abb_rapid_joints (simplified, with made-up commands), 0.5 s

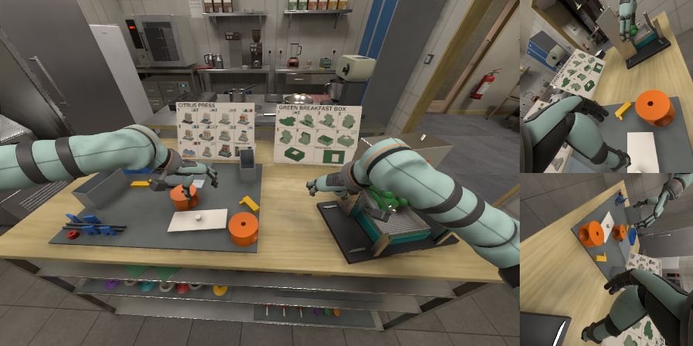R joints 57 56 -30 122 93 -101 15, 497 -173 198, 40 -30 -86, 36 92 -15, 67, tips 13 0 105, 18 79 106, 3 79 105. L joints 90 79 -77 113 108 -55 26, 503 179 199, 0 0 -100, -70 71 0, 65, tips 13 -1 104, 18 -79 105, 4 -78 105. Torso joints 233. Base. Camera 156 2 548, 78 3 -63, 3 -100 -1
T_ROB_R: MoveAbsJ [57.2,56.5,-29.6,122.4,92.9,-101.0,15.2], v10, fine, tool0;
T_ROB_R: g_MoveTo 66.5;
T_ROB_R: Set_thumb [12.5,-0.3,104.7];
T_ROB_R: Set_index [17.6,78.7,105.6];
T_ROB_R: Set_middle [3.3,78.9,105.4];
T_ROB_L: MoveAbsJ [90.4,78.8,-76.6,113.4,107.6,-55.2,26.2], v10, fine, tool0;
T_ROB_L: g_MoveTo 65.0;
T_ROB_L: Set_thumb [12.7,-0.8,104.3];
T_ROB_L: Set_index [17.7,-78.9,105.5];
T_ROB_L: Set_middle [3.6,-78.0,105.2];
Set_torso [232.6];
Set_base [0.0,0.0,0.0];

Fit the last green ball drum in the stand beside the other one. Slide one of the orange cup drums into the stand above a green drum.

T_ROB_R: MoveAbsJ [67.2,40.9,-40.1,112.3,91.1,-103.6,32.6], v300, fine, tool0;
T_ROB_R: g_MoveTo 47.0;
T_ROB_R: Set_thumb [12.6,13.9,104.7];
T_ROB_R: Set_index [17.6,67.3,105.6];
T_ROB_R: Set_middle [3.3,71.9,105.4];
T_ROB_L: MoveAbsJ [84.9,73.5,-73.3,93.1,123.0,-59.7,-1.5], v200, fine, tool0;
T_ROB_L: g_MoveTo 53.6;
T_ROB_L: Set_thumb [12.8,-7.0,104.3];
T_ROB_L: Set_index [17.6,-75.8,105.4];
T_ROB_L: Set_middle [2.6,-73.2,105.2];
